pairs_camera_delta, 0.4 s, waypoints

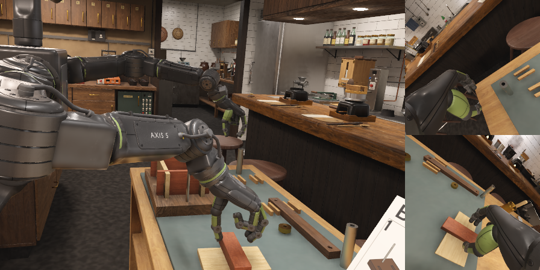R 64 199 691, -7 97 23, 98 3 18, 48, tips 15 16 124, 24 78 125, 6 78 125, -10 40 66, -21 39 60. L 116 -6 1311, -7 97 22, -95 0 -30, 36, tips 15 -21 125, 24 -72 125, 6 -73 125, -10 -40 66, -21 -39 59. Base. Camera 422, 7 -97 -22

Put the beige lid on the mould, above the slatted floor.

R: position x=+0 y=+34 z=+13 rotation rx=-0.4 ry=-0.5 rz=-0.7 grip=+1 thumb thumb_x=+0 thumb_y=-1 thumb_z=+0 index index_x=+0 index_y=+0 index_z=+0 middle middle_x=+0 middle_y=+0 middle_z=+0 ring ring_x=+0 ring_y=+0 ring_z=+0 little little_x=-1 little_y=+0 little_z=+0 | L: position x=+0 y=+0 z=+0 rotation rx=-0.1 ry=+0.0 rz=+0.0 grip=+1 thumb thumb_x=+0 thumb_y=+0 thumb_z=+0 index index_x=+0 index_y=-1 index_z=+0 ring ring_x=+0 ring_y=+0 ring_z=+0 little little_x=+0 little_y=+0 little_z=+0 | base forward=+0 left=+0 turn_left=+0.0
